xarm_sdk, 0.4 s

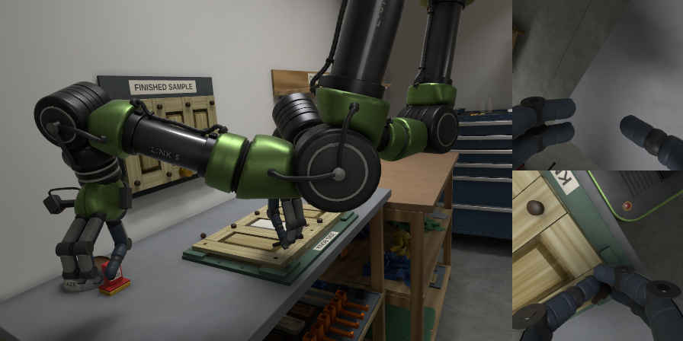R 327 130 60, 1 -1 -100, -88 48 -2, 1, tips 0 -6 145, 12 5 146, -12 19 146. L 452 439 92, -18 33 -93, 44 -81 -38, 36, tips 0 27 129, 12 -26 130, -12 -26 131. Base. Camera 3 678 320, 56 -81 -19, -83 -55 -9
right.set_servo_cartesian([326.9, 130.5, 59.8, -178.9, -0.2, -118.5])
right.set_gripper_position(7)
right.move_thumb(0.0, -6.4, 144.8)
right.move_index(11.5, 5.1, 145.6)
right.move_middle(-11.5, 18.5, 146.2)
left.set_servo_cartesian([451.8, 438.5, 92.1, -157.8, 0.0, 28.4])
left.set_gripper_position(243)
left.move_thumb(0.0, 27.1, 129.4)
left.move_index(11.5, -26.0, 130.1)
left.move_middle(-11.5, -26.2, 131.0)
base.move(0.0, 0.0, 0.0)

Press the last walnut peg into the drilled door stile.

right.set_servo_cartesian([269.0, 175.8, 74.3, -198.6, -2.9, -124.7])
right.set_gripper_position(0)
right.move_thumb(0.0, -3.5, 143.9)
right.move_index(11.5, 4.5, 145.4)
right.move_middle(-11.5, 13.8, 145.0)
left.set_servo_cartesian([451.7, 438.5, 92.1, -157.9, 0.0, 28.4])
left.move_thumb(0.0, 26.9, 129.3)
left.move_index(11.5, -26.1, 130.1)
left.move_middle(-11.5, -25.8, 130.8)
base.move(0.0, 0.1, 0.0)
